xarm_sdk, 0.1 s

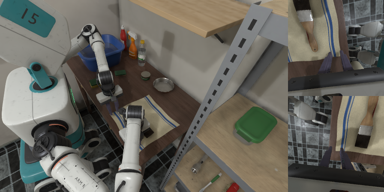R 345 -268 57, 0 -1 -100, 99 14 0, 32. L 323 -20 51, 5 0 -100, -99 -14 -4, 32. Base. Camera 205 -567 769, 34 59 -73, 89 -46 5
right.set_servo_cartesian([344.8, -267.6, 57.2, 180.0, 0.5, 98.1])
right.set_gripper_position(211)
left.set_servo_cartesian([322.5, -19.8, 50.6, -177.4, -0.6, -81.8])
left.set_gripper_position(212)
base.move(0.0, 0.0, 0.0)

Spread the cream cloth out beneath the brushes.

right.set_servo_cartesian([344.1, -259.2, 41.1, 179.9, 0.0, 98.1])
left.set_servo_cartesian([308.9, -12.3, 40.8, -179.7, -0.5, -81.7])
